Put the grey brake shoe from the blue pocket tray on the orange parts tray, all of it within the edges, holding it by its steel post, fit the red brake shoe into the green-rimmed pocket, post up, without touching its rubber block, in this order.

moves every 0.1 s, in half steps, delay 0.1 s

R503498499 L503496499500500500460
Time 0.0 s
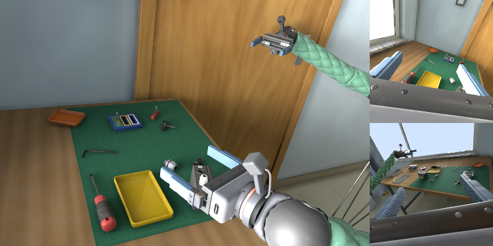C531 R584577538441507420419500559110e735615568 L507583363431507572573502569110e659629341

L501500507500500500460
L494504519498498499460
L485514542496496495460
L476522562495494493470
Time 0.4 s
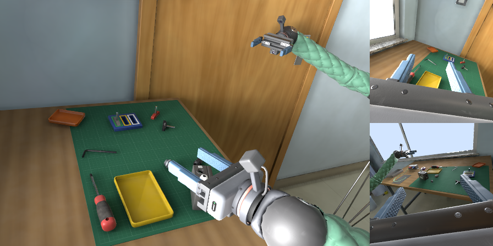C531 R584577538441507420420500559110e735615568 L505585367431509571572502570043e658630342

L469528579493494492500
L467530587494494490500
L464532592492492489500
L465534591492492489500e464516556
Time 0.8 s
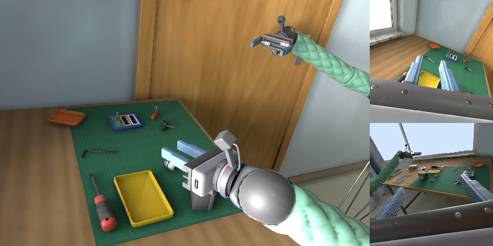C531 R584578538441507420419500559110e735615568 L498592385428517567568500573034e653632349

L465532591492492491500
L464534592492492489500
L465532591492492489500
L464534592492492489500
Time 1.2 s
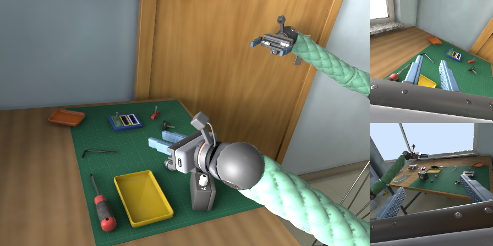C531 R584577538441507420419500559110e735615568 L490600404426526562564499577034e646635362

L464534592492492489500
L464534592492492489500
L464532592492492491500
L465534591492492491500
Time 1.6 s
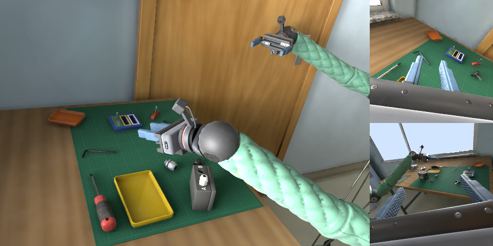C531 R584578538441507420419500559110e735615568 L482608423425535556560499580034e639637379

L464532588492492489500e463496587
L465534591492492489500e462492589
L463534590492492489500e466488621
L463534590492492489500e471482642
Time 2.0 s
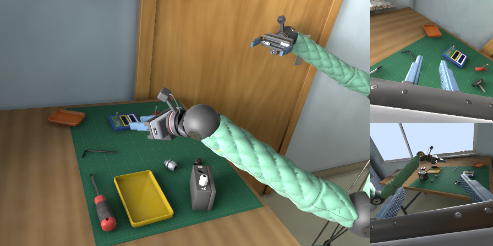C531 R584577538441507420420500559110e735615568 L474615442425544550555499583034e632635399

L464532592492492489500
R501496498 L465532591492492489500
L466534589492492489500
L465532583494492490500e464472576
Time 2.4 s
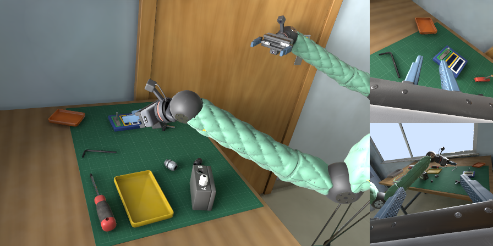C531 R584577538441507420419500559110e735615568 L466623462427552543550499586034e626631422

L468530578493492492500e464472567
L474524566493492492500e468472560
L483518550
L487510532497498496500
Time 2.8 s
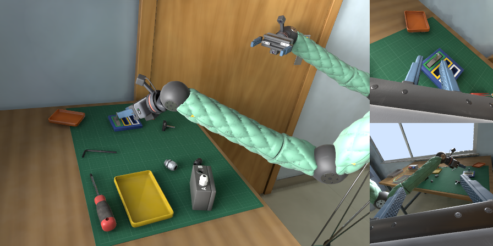C531 R584577538441507420419500559110e735615568 L460628477428558538546500589034e621626433

L495506513
L498498503
hold
hold
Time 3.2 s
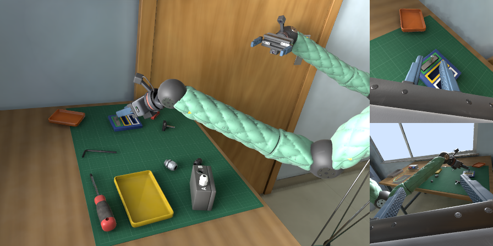C531 R584577538441507420420500559110e735615568 L460629479428559537546500589034e620625435

hold
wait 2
L501494494
hold
hold
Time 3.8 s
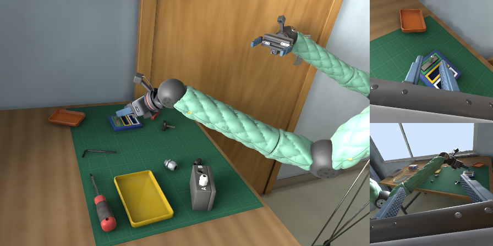C531 R584577538441507420419500559110e735615568 L460629478428559537546500589034e620625435

hold
L492506502
L483514509
L476522514
L472526517
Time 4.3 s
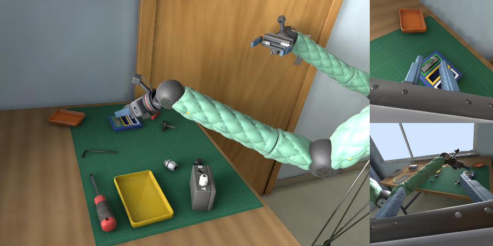C531 R584577538441507420420500559110e735615568 L457631480428559537546500589034e618624436

L477522512500498500500
L483514509e476490502
hold
hold
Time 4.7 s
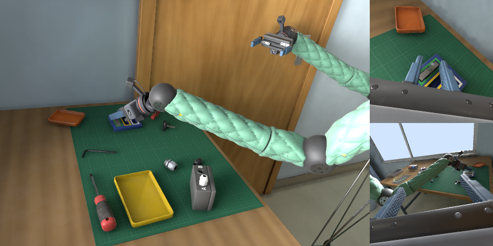C531 R584577538441507420419500559110e735615568 L452636483428559536545500589034e614622436

hold
L501498498501500498466
hold
hold
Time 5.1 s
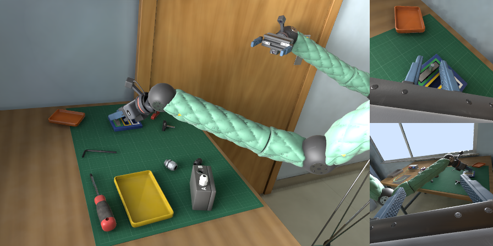C531 R584577538441507420420500559110e735615568 L453636483428559537545500589020e614622436

hold
hold
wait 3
L501484498
L499470497
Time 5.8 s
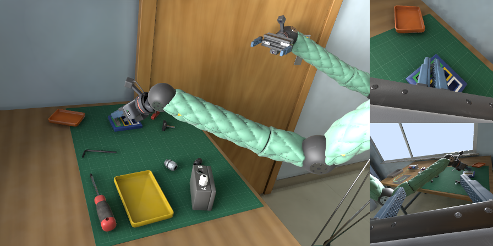C531 R584577538441507420420500559110e735615568 L453635483428559537545500589006e614622436

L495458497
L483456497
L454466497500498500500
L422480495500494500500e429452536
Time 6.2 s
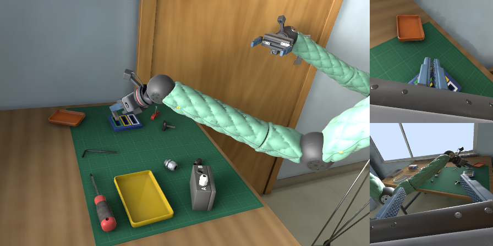C531 R584577538441507420420500559110e735615568 L448628483428559536545500589006e609619438

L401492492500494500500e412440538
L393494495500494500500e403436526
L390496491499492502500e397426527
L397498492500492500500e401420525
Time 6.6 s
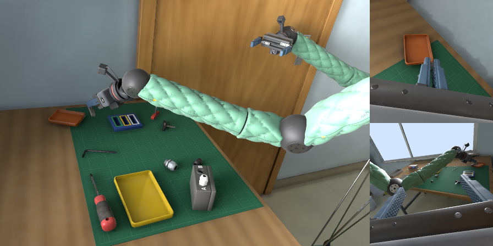C531 R584578538441507420420500559110e735615568 L426627482426559533541500591006e591607445

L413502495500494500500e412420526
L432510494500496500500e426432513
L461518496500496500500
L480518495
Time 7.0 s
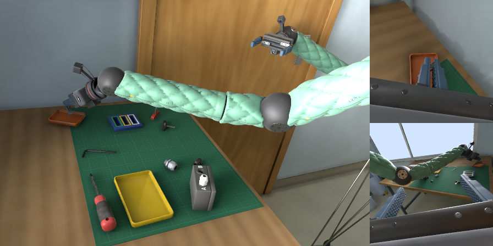C531 R584577538441507420420500559110e736615568 L411630482425559530538500593006e578595448

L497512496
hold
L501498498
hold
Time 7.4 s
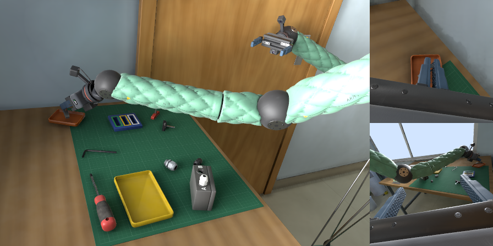C531 R584577538441507420420500559110e736615568 L411632482425559530537500593006e577595448

hold
L502496497497500496500
L502494497496500491500
L501496498493500484500
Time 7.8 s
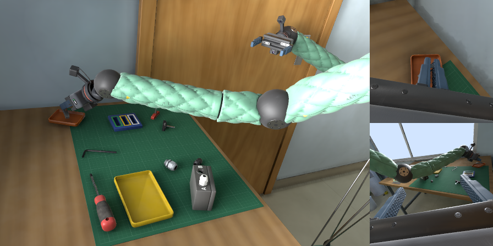C531 R584577538441507420419500559110e735615568 L410632482427562529537500593006e577594448

L502502497492502482500
L502504497494502483500
L502504497495500488500
hold
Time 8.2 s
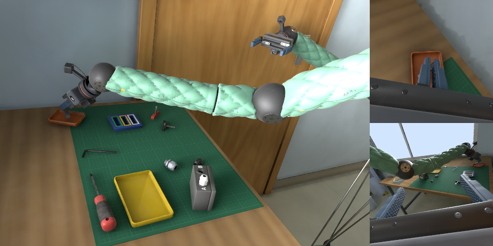C531 R584577538441507420420500559110e736615568 L410632482434571526538501593006e572589449

L504500497
hold
hold
hold
L502502497
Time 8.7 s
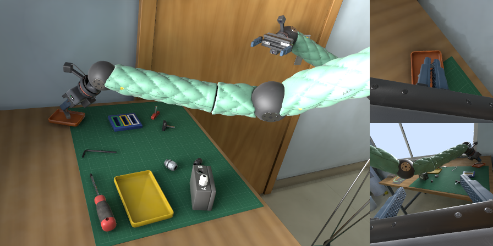C531 R584577538441507420419500559110e736615568 L411633482435571526538501593006e572589449

L502504497
L502506497
L499506497
L499508497
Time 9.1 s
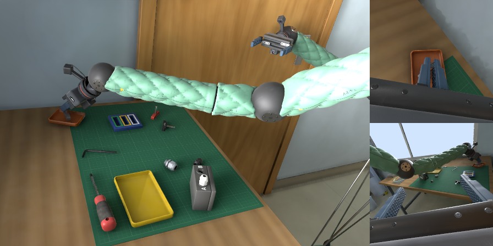C531 R584577538441507420419500559110e736615568 L411635482435571526538501593006e572589448

L502506497
L502506497
L502504497500500500528
hold
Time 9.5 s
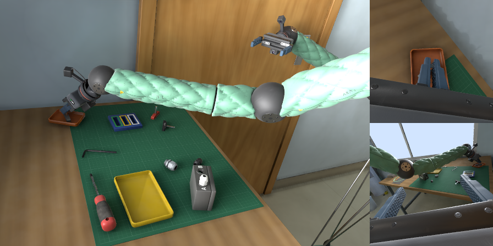C531 R584577538441507420419500559110e736615568 L411636482435571526538501593006e572589448

L501500498
L501500498
hold
hold
hold
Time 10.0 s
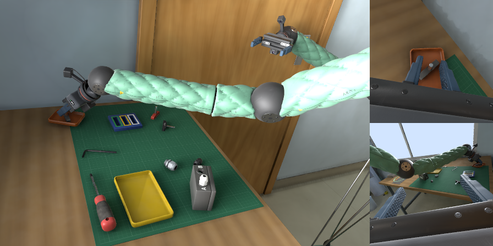C531 R584577538441507420419500559110e736615568 L411637482435571526538501593034e572589448

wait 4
L503496499
hold
hold
hold
L506484494
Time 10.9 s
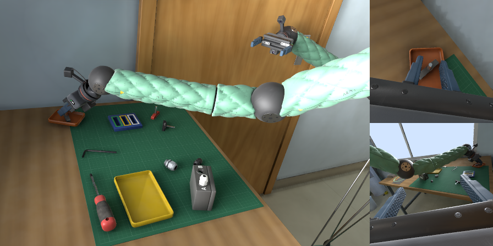C531 R584577538441507420419500559110e736615568 L411637482435571526538501593034e572589448

L514468492
L525444491500502500500
L538432494498504499500
L554444505494514494500
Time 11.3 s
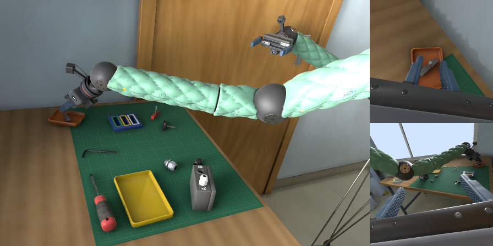C531 R584577538441507420419500559110e736615568 L414629481435571526539501592034e577592452

L572470515490524490500e525518505
L580490522486532488500
L581496523486534488500
L583498524486534488500
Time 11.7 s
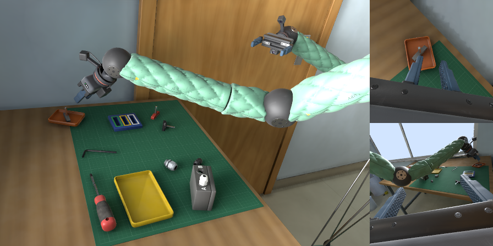C531 R584577538441507420419500559110e735615568 L429623484445578531554505584034e585597453

L585500525486534488500
L587502524486536488500
L584502522486534488500
L586504523486534488500e519516495
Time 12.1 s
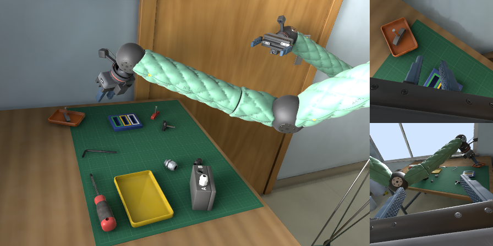C531 R584577538441507420419500559110e735615568 L446624489459585534573507568034e593602454

L586502523486534488500
L585506520486534488500
L586506523486536488500
L583508519486534488500
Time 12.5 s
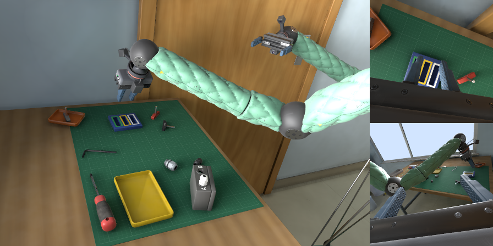C531 R584577538441507420419500559110e735615568 L464625494475591533588507548034e599606454

L582506521487534486500
L581508520487532486500
L574508516488530489500
L553504512491522492500
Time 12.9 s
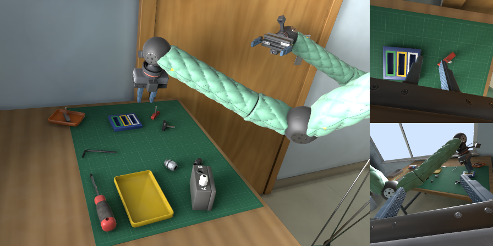C531 R584577538441507420419500559110e735615568 L481627499490595529597502526034e605609454

L536504506494514494500
L517500503497506496500
hold
hold
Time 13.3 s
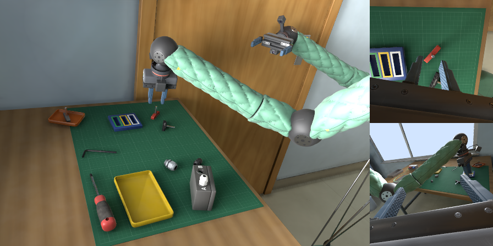C531 R584577538441507420419500559110e735615568 L487628500495597525598500517034e606610454

hold
L502510501
L502522505e492502493
L502536508
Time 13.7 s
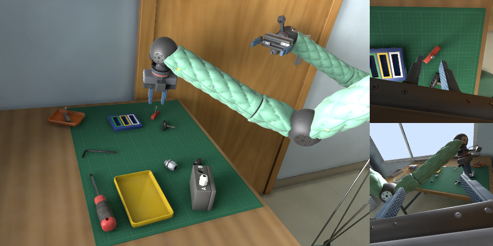C531 R584577538441507420420500559110e735615568 L487630501496597525599500517034e607611453

L501538507
L502534508
L502522505
L502510501
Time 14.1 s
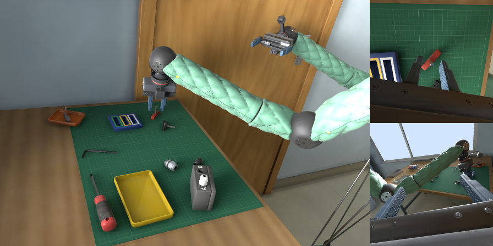C531 R584577538441507420419500559110e735615568 L487637503496597525598500517034e607612452

hold
hold
L501498498500500500466
hold
hold
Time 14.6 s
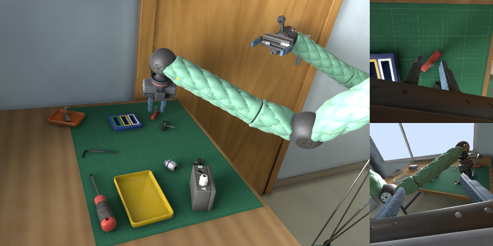C531 R584577538441507420419500559110e735615568 L487638503496597525598500517032e608612452

hold
hold
hold
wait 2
L501480498
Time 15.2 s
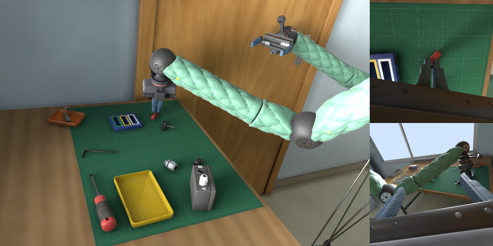C531 R584577538441507420419500559110e735615568 L487638503496597525598500517006e608612452

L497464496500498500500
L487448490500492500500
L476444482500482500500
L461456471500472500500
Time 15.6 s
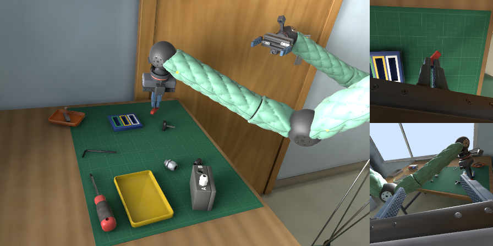C531 R584577538441507420419500559110e735615568 L484629502494597525597500524006e605609455

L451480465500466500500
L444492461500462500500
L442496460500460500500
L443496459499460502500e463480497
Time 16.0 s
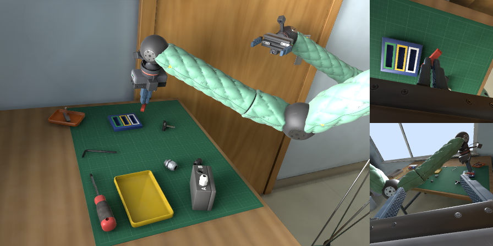C531 R584577538441507420420500559110e735615568 L475627496489597523589499545006e601606456

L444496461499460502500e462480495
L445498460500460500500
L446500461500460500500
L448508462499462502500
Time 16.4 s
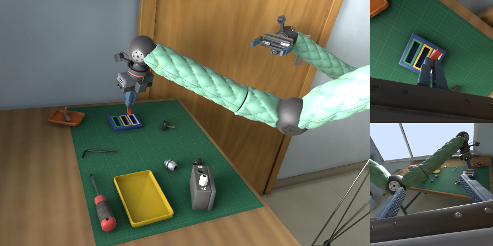C531 R584577538441507420420500559110e735615568 L462627487483597518570499571006e593601455

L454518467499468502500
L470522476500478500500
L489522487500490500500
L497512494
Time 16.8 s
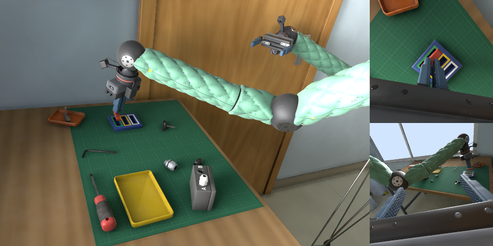C531 R584577538441507420420500559110e735615568 L455632482480597514557500582006e589600455

hold
hold
hold
L501496498497500496500
L502496497495498493500
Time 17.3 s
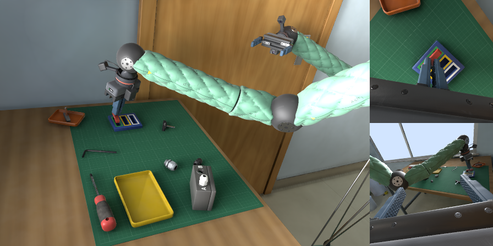C531 R584577538441507420419500559110e735615568 L455633482479597514557500582006e589600454

L502496497492498486500
L503500495489500482500
L503500495490500485500
L505504496493500492500
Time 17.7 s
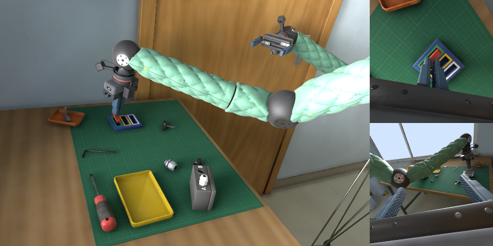C531 R584577538441507420420500559110e735615568 L455633482488599509557500582006e585596454

L503500499497500496500
hold
hold
hold
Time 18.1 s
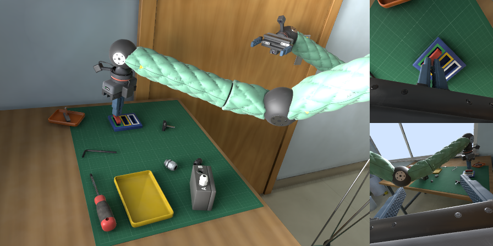C531 R584577538441507420420500559110e735615568 L455633482492600506557500583006e583595454

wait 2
L501500498
L501502498
L502506497
L502506497
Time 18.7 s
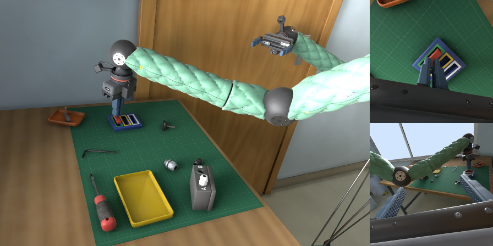C531 R584577538441507420419500559110e735615568 L455634482492600506557500582006e583595454

L502508497
L499506497
L499506497
L499504497502502501500
